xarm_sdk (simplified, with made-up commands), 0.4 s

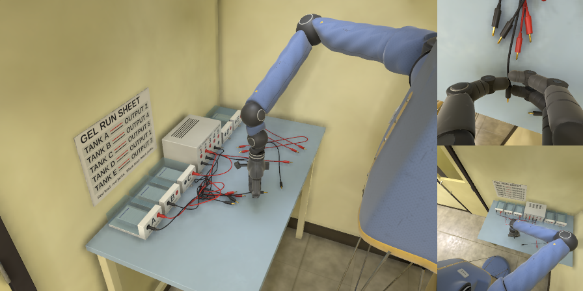R 589 -185 38, 0 0 -100, 46 -89 0, 0, tips 0 -13 158, 15 6 160, -15 12 160. Base. Camera 136 843 1016, 43 -71 -55, -86 -51 -2
arm.set_servo_cartesian([588.8, -185.1, 37.8, -180.0, -0.1, 27.5])
arm.set_gripper_position(0)
arm.move_thumb(0.0, -13.4, 158.3)
arm.move_index(15.2, 5.9, 160.0)
arm.move_middle(-15.2, 12.3, 160.2)
base.move(0.0, 0.0, 0.0)

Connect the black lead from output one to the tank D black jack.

arm.set_servo_cartesian([597.7, -203.1, 57.8, -179.9, 0.0, 12.2])
arm.move_thumb(0.0, -10.3, 157.3)
arm.move_index(15.2, 3.5, 158.9)
arm.move_middle(-15.2, 8.5, 158.3)
